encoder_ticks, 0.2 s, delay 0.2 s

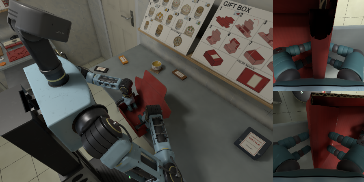R joints 26 44 -62 116 50 -76 -28, 345 -100 841, 1 24 -97, 4 97 24, 38, tips 19 -27 111, 19 28 112, -19 28 112, -19 -27 111. L joints 21 29 -58 104 33 -90 -36, 356 103 800, 0 -1 -100, 5 100 -1, 15, tips 19 15 109, 19 -15 109, -19 -16 109, -19 16 109. Torso joints 781. Base. Camera 45 -478 1703, 36 56 -75, 80 -60 -6
2347,2550,1346,3365,2615,1185,1734,38,19,-27,111,19,28,112,-19,28,112,-19,-27,111,2287,2380,1393,3230,2426,1021,1634,15,19,15,109,19,-15,109,-19,-16,109,-19,16,109,781,0,0,2048

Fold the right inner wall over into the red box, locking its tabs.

2388,2444,1268,3274,2510,1062,1789,38,19,-26,112,19,29,112,-19,29,112,-19,-27,111,2285,2376,1387,3218,2419,1028,1634,15,19,15,109,19,-15,109,-19,-15,108,-19,16,108,780,0,0,2048
